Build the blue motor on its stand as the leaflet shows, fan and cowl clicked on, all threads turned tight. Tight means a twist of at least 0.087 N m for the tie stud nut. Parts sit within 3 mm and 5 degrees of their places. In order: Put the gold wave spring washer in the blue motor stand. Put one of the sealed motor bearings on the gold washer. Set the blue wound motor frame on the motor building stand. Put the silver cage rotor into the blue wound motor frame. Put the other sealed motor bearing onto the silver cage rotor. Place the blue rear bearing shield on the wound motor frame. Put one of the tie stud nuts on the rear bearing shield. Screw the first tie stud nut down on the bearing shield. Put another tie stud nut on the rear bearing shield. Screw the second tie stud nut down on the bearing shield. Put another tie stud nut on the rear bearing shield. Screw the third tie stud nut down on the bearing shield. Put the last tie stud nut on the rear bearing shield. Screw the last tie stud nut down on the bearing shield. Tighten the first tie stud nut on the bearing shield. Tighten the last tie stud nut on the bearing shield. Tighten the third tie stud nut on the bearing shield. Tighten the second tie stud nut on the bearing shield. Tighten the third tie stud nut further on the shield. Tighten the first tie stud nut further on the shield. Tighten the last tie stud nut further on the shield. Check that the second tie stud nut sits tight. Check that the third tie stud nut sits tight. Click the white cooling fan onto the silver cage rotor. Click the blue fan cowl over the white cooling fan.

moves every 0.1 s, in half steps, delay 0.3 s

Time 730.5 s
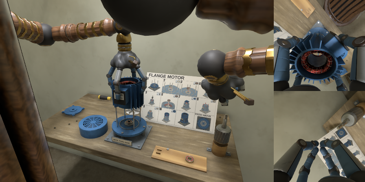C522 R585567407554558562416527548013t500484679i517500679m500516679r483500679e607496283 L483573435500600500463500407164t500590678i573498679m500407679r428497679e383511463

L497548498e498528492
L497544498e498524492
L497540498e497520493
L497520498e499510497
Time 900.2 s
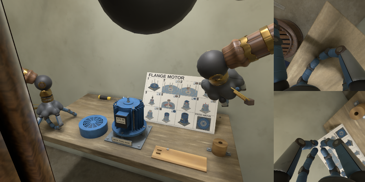C522 R585567406554557562417527548019t500481679i519500678m500519678r480500678e608466305 L375639454500600500415500553006t500512662i646500657m500487663r354500657e299506420

Li492500506r508500506
Lt500497499i492500506m500505498r508500506
Li492500506r508500506
Li492500505r508500506
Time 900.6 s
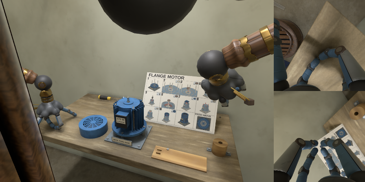C522 R585567406554557562417527548019t500481679i519500678m500519678r480500678e608466305 L375639454500600500415500553005t500512662i642500660m500487662r357500660e299506420

Li492500505r508500505
Li492500505r508500505
Li494500504r508500505
L498500496499500502500i494500503m501505497
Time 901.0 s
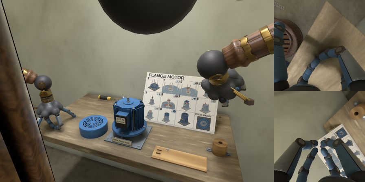C522 R585567406554557562417527548019t500481679i519500678m500519678r480500678e608466305 L375639454501600500415500553005t500512662i632500668m500487662r363500665e298506420

L498488496i494500503
L499470497
L500446500t500497498i498500502m500505497r506500504
L503426499499498502500r505500503
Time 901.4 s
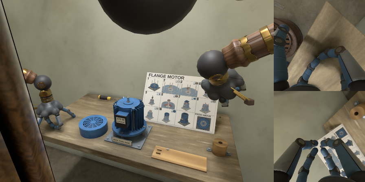C522 R585567406554557562417527548019t500481679i519500678m500519678r480500678e608466305 L375639454501600501415500553004t500511662i624500672m500488662r367500667e298506420

L527410496500486500500r505500503
L553402496498470499500r505500503
L579408497498454499500
L599420496499444502500e539506550
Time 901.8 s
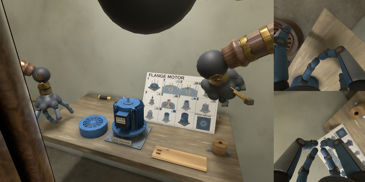C522 R585567406554557562417527548019t500481679i519500678m500519678r480500678e608466305 L375626454500600500414500552004t500511663i622500674m500488662r374500672e297498420

L610430496499438502500e555520563
L616436495498436499500e565530565
L618440496500434500500e575534569
L619440495500434500500e581530570
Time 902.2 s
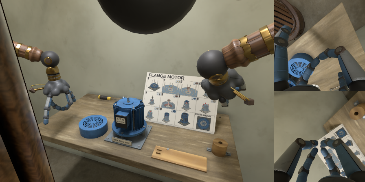C522 R585567406554557561417527548019t500481679i519500678m500519678r480500678e608466305 L393607454500600500402500518004t500511663i621500675m500488662r378500674e300494425

L619440495501434498500e589526568
L616442495501434498500e596522566
L616442495500434500500e606516565
L618442496498434499500e609510560
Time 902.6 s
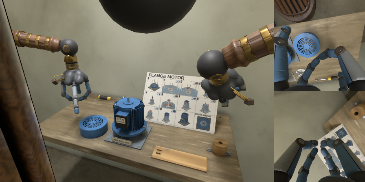C522 R585567406554557561417527548019t500481679i519500678m500519678r480500678e608466305 L418594453499600500405499469004t500511663i621500675m500488662r378500674e315500439

L618440496499434497500t500496497m499504497e613502553
L615442497501434498500
L616446495501434498500
L614460494501436498500e618502532
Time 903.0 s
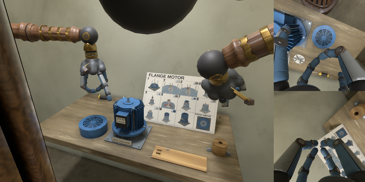C522 R585567406554557561417527548019t500481679i519500678m500519678r480500678e608466305 L444581453499600500432499427004t500511663i621500675m500488662r378500674e337503453

L599502496501444498500e599514520
L576546498501454498500e579534507
L540564498501474498500e544542498
L511556498501492498500e513536494
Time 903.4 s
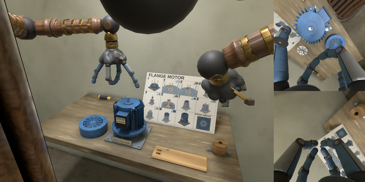C522 R586567406554557561417527548019t500481679i519500678m500519678r480500678e608466305 L469571452499600500474500403004t500511663i621500675m500488663r378500674e363503462

L496534499e501520496
hold
L497500498501500498500
hold
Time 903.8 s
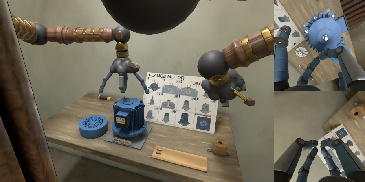C522 R586567406554557562417527548019t500481679i519500678m500519678r480500678e608466305 L478583452499600500491500400004t500511663i621500675m500488663r379500674e374510463

L498500499
hold
hold
L494498498
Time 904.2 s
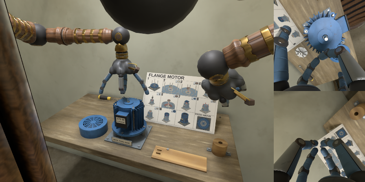C522 R586567406554557562417527548019t500481679i519500678m500519678r480500678e608466304 L478584452500600500491500400004t500511663i621500675m500488663r379500674e374510462

L494498498
L496500499
hold
hold
hold
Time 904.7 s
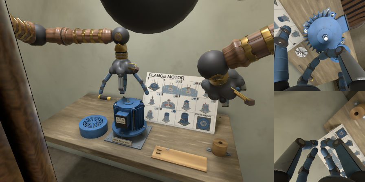C522 R586567406554557562417527548019t500481679i519500678m500519678r480500678e608466304 L477584452500600500491500400004t500511663i621500675m500488663r379500674e374510462

L497508498
L497516498
L497520498
L498518499
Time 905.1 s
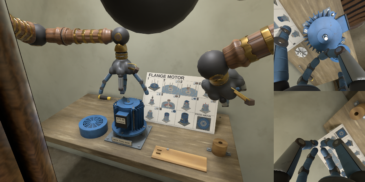C522 R586567406554557562417527548019t500481679i519500678m500519678r480500678e608466304 L477584452500600500491500400004t500511663i621500675m500488663r379500674e374511462

L498516499
L498514499
L496508499
L496506499498500499500
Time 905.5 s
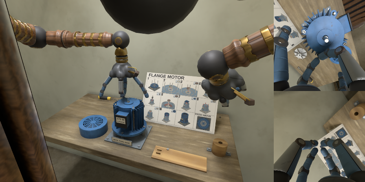C522 R586567406554557562417527548019t500481679i519500678m500519678r480500678e608466304 L477589452500600500491500400004t500511663i621500675m500488663r379500674e374513462

hold
hold
L497502501497534493500m499506496e488496499
L497502501493568488500t500495496i498500501m499508495r502500501
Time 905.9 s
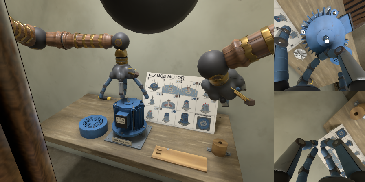C522 R586567406554557562417527548019t500481679i519500678m500519678r480500678e608466304 L477590452500600500491500400004t500511662i621500675m499488663r379500674e373514461

L496500502491580484500i497500501m500508495r504500502e476482501
L496500502489580483500i496500501r504500502e477478502
L496502502488576482500i497500501r504500502
L498502503488578485500e489504498
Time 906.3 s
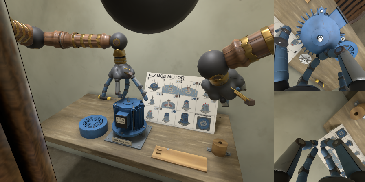C522 R586567406554557562417527548019t500481679i519500678m500519678r480500678e608466305 L477590452505600495460498409004t500511662i620500675m499488662r379500674e371514461

L499502502493584488500
L499502502500588493500i499500501e526488508
L500500500504592493500
L500500500509596494500e537478510
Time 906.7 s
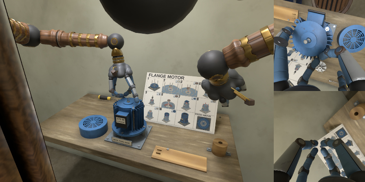C522 R585567406554557562417527548019t500481679i519500678m500519678r480500678e608466304 L477590452510598482415499448004t500511662i617500676m499488662r383500677e366511461

L500500500510600492500
L501500498513604492500e526478508
L501500498513606487500
L499500497513606484500e502480504
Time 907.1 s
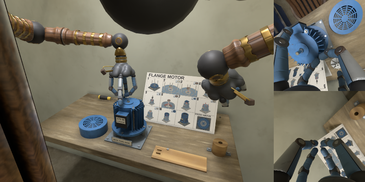C522 R586567406554557562417527548019t500481679i519500678m500519678r480500678e608466304 L477590452501598482401504516004t500511662i616500677m499488662r384500677e372508463

L498500499512604482500
L497500498510598481500e481488500
L497500498508592481500
L497502498505588482500
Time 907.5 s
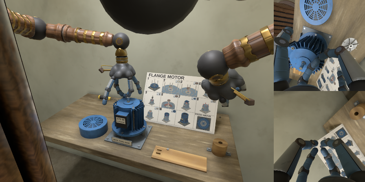C522 R586567406554557562417527548019t500481679i519500678m500519678r480500678e608466305 L477590452501600491443508582004t500511662i616500677m500488663r384500677e374503464

L498502499502586482500e476500496
L497502501501584484500
L497502501499582487500
L497500501499582490500e500502500
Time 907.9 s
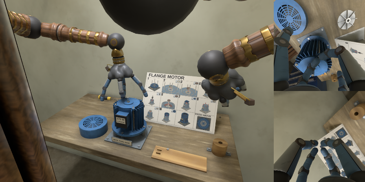C522 R586567406554557562417527548019t500481679i519500678m500519678r480500678e608466304 L477590452509599493510506599004t500511662i616500677m500488662r384500677e369502463

L500502500499584490500
L500502500499584490500e515500503
L500500500501586491500
L498500499501564496500
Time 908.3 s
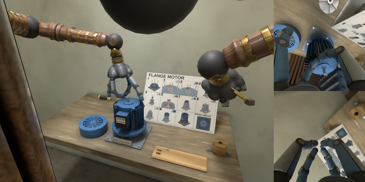C522 R586567406554557562417527548019t500481679i519500678m500519678r480500678e608466304 L477590452512598485567503574004t500511662i616500677m499488662r384500677e366501463

L498502499501528498500i499500500m501508495
hold
hold
L497498498500500500500
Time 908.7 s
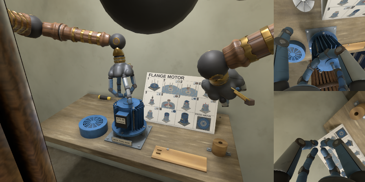C522 R586567406554557562417527548019t500481679i519500678m500519678r480500678e608466304 L477590452507598480596499530004t500511662i616500677m499488662r384500677e370501464

hold
hold
hold
L498500499t500495496m501507495
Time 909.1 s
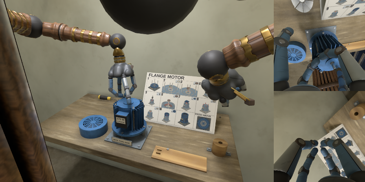C522 R586567406554557562417527548019t500481679i519500678m500519678r480500678e608466304 L477590452507598481596499528004t500511662i615500677m499488663r384500677e370501464

L498502499500498500500t500498499m500503499
Lt500501500m500499500
L498502499500494500500t500502500
L498502499499464502500t500503500m500497500
L498500499499430504500t500503500m500497500e483508496
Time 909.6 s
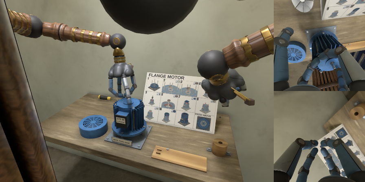C522 R586567406554557562417527548019t500481679i519500678m500519678r480500678e608466304 L477590452507598481596499529004t500511663i615500677m499488663r384500677e370501464

L497500498498416506500t500503500m500496500
L495498497500416507500e489500498
L497498498501418510500i510500495r490500495e497510498
L499498497501418513500t500501500i517500491r483500491e502538494
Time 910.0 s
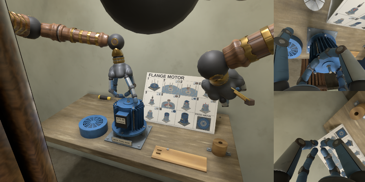C522 R586567406554557562417527548019t500481679i519500678m500519678r480500678e608466304 L478591452511598483580502560010t500514662i615500677m500485662r384500677e368502463

L499500497500416514500i517500491r483500490
L498498499500416514500i516500489r484500489
L498498499499414516500i514500489r486500490
L499500497495410518500i512500491r490500492e534510503
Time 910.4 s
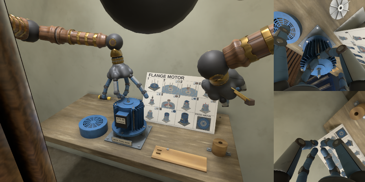C522 R586567406554557562417527548019t500481679i519500678m500519678r480500678e608466304 L478591452511599490528506596014t500516662i627500671m500483662r372500671e366506462

L498500499492408519500i507500495r494500495
L498498499491402518500i503500498m500500501e529516500
L498498499489398517500
L497500501487398516500i500500499r499500499e508522496
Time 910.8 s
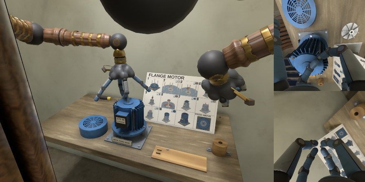C522 R586567406554557562417527548019t500481679i519500678m500519678r480500678e608466304 L477591452503600493461508592014t500517662i644500659m500483662r356500660e370509462

L497500501487398513500
L496498502489398509500i501500499e485528490
L496498499491400506500i503500497
L496500499494404506500i503500497e472524488
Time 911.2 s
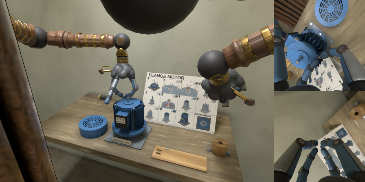C522 R586567406554557562417527548019t500481679i519500678m500519678r480500678e608466304 L477591452499599485408505538014t500517662i644500659m500483663r354500658e374513462

L495500497494408506500i505500496
L497498498497410505500
L497498498500412507500i505500496e485520490
L497498498502414508500
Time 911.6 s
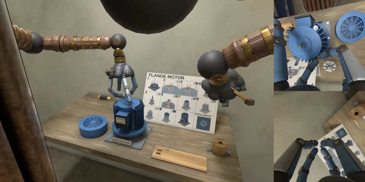C522 R586567406554557562417527548019t500481679i519500678m500519678r480500678e608466304 L477591452507598481406500465014t500517662i641500662m500483663r354500657e369519459

L498500496501414510500
L499500497501412513500e512516496
L499498497500412514500
L499498497499416516500e526494508
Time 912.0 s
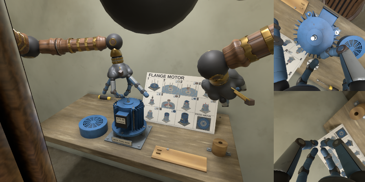C522 R586567406554557562417527548019t500481679i519500678m500519678r480500678e608466304 L477591452512598488449496414014t500517662i646500658m500483663r354500657e364524457

L498500499496418517500e529490510
L498498499495418516500
L498498499492412516500e528518497
L497498501491408518500
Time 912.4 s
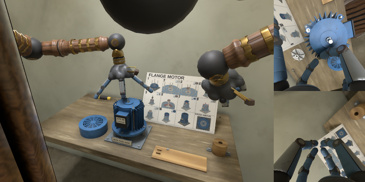C522 R586567406554557562417527548019t500481679i519500678m500519678r480500678e608466304 L477591452507600494513493401014t500517662i646500657m500483663r354500657e368526457

L498500499494440513500
L498500499499478504500
hold
L497498498
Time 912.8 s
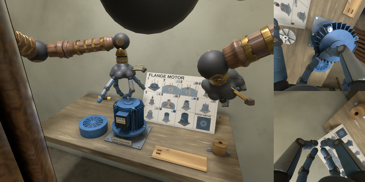C522 R586567406554557562417527548019t500481679i519500678m500519678r480500678e608466304 L477591452499599489571493430014t500517662i646500657m500483663r354500657e373529456

hold
hold
Lt500495501m500505500
hold
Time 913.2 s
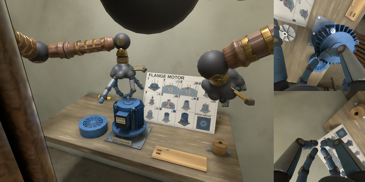C522 R586567406554557562417527548019t500481679i519500678m500519678r480500678e608466304 L477591452499599490573494432014t500517662i646500657m500483663r354500657e374530456

Lt500495500m500506499
Lt500494499m500503499
Lt500499499m500502498
L497500498499506497500t500497497i497500503m500506496r504500503
L496500499503542492500i494500505r507500506e492486504
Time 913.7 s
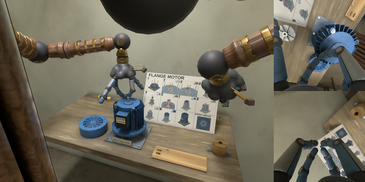C522 R586567406554557562417527548019t500481679i519500678m500519678r480500678e608466304 L477591452499599490573494432006t500512663i646500657m500487664r354500657e374530456

L496500499509580487500i494500505r508500506
L497500498509594482500t500497498i495500504m501506496r507500505e477476506
L496500499506592480500i493500505r508500506
L496500499503590481500t500496497i492500506m501507495r506500504e470484502
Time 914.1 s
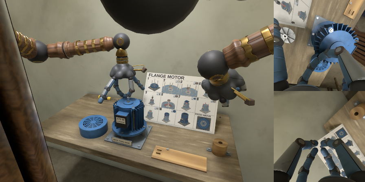C522 R586567406554557562417527548019t500481679i519500678m500519678r480500678e608466304 L477591452500600490563492423004t500511663i644500660m499488663r357500660e373529456

L496500499502588482500i492500506r506500504
L497500501501586484500t500495497i492500505r508500505
L497500501499584487500e493486503
L499500502499586490500t500494496i494500503m500509494r507500504
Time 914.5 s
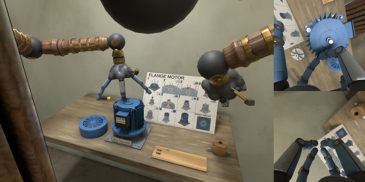C522 R586567406554557562417527548019t500481679i519500678m500519678r480500678e608466304 L477591452509599493498493400004t500511663i635500666m500488663r367500667e367524457

L499500502499588490500i492500504r508500504
L499502502499588490500i492500505r508500504e518484509
L499502502503588492500i492500504r507500503
L501502503504592493500
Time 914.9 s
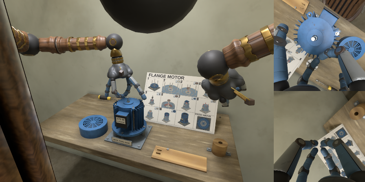C522 R586567406554557562417527548019t500481679i519500678m500519678r480500678e608466304 L477591452512598486437496423003t500511663i627500671m500488663r374500672e365521458

L502502501506596494500e536472514
L502500501509598494500i498500501r501500501
L500500500513600492500
L501502498512602489500e521474509
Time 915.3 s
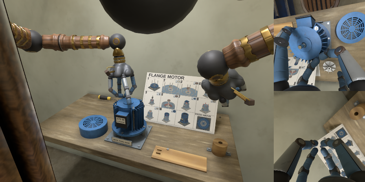C522 R585567406554557562417527548019t500481679i519500678m500519678r480500678e608466304 L477591452506598480402502480003t500511663i617500676m500488663r383500676e369517460

L499500497513604487500
L499500497514604483500e495480504
L499502497510600481500
L498502499508594481500
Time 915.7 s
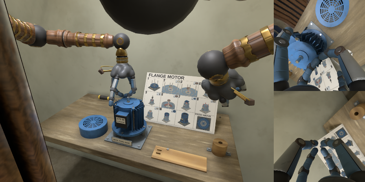C522 R586567406554557562417527548019t500481679i519500678m500519678r480500678e608466305 L477591452499599487416507553003t500511663i616500677m501488663r384500676e374510462

L498502499505590482500e479490498
L498502499504588483500
L498502499502586482500
L498502499501584484500
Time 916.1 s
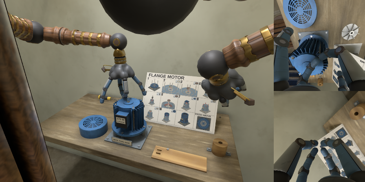C522 R585567406554557562417527548019t500481679i519500678m500519678r480500678e608466304 L477591452505600493477508597003t500511663i616500677m501488663r384500677e370507463

L498502499499582487500m497509493r501500500e496500499
L498502499498584489500
L500502500499586490500
L500502500501586491500e521496504
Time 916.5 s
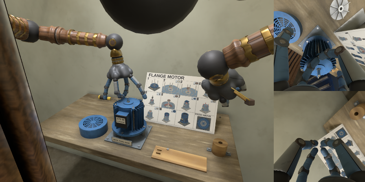C522 R586567406554557562417527548019t500481679i519500678m500519678r480500678e608466304 L477591452512599489542505591003t500511663i616500677m501488663r384500677e366506462

L500502500502576494500
L499502497501544498500
hold
hold
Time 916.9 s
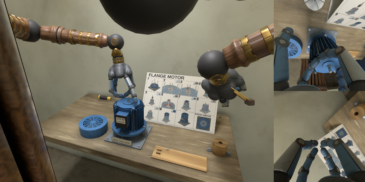C522 R586567406554557562417527548019t500481679i519500678m500519678r480500678e608466304 L477591452509598481588500547004t500511663i616500677m500488663r385500677e367505463

hold
L497498498500500500500
hold
hold
hold
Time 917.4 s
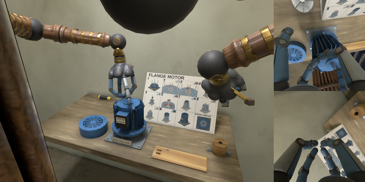C522 R586567406554557562417527548019t500481679i519500678m500519678r480500678e608466304 L477591452506598480596499528004t500511663i616500677m499488663r385500677e370504463

L498500499t500496497m499507496
L498502499501498498500t500498499m500502499
Lt500501500m500499500
L498502499500492500500t500502500
L498502499498462503500t500503500m500498500
L497500498498430503500t500503500m500497500e486508496
L495500497498416506500t500504500i502500499m500496500r498500499
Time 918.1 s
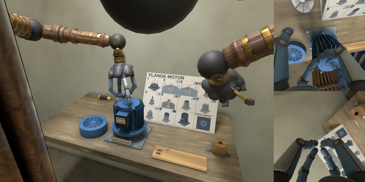C522 R586567406554557562417527548019t500481679i519500678m500519678r480500678e608466304 L477591452507598481596499529004t500511663i616500677m499488663r385500677e369504463

L497498498502414508500m500496500
L498498496501416510500i512500494m500498500r488500494e498504499
L498498496501416513500i517500490r484500491
L498498499500416514500i517500490r479500488
